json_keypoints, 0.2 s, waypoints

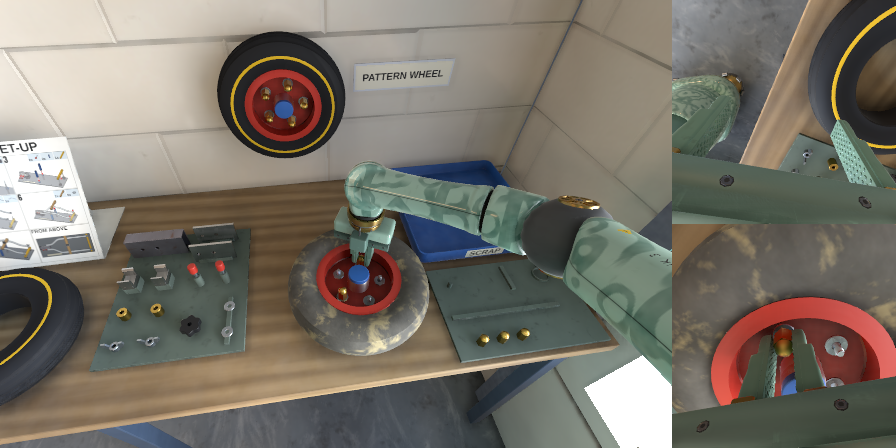R 527 -131 102, 1 0 -100, -48 -88 0, 17. L 317 553 201, -1 0 -100, 98 18 -1, 96. Base. Head -9 47. Camera 111 -12 674, 67 -10 -73, -15 -99 0
{"right": {"points": [526.4, -131.0, 222.4, 536.2, -115.3, 102.5, 518.6, -147.3, 102.4]}, "left": {"points": [318.2, 553.6, 320.6, 374.5, 563.6, 200.2, 260.3, 543.3, 200.9]}, "base": [0.0, 0.0, 0.000], "head": [-0.151, 0.822]}

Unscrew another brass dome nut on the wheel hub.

{"right": {"points": [526.7, -131.3, 222.9, 526.6, -114.9, 102.9, 526.7, -147.4, 102.9]}, "left": {"points": [317.9, 553.8, 320.6, 374.4, 563.2, 200.2, 260.0, 543.9, 200.9]}, "base": [0.4, -0.5, 0.000], "head": [-0.154, 0.821]}
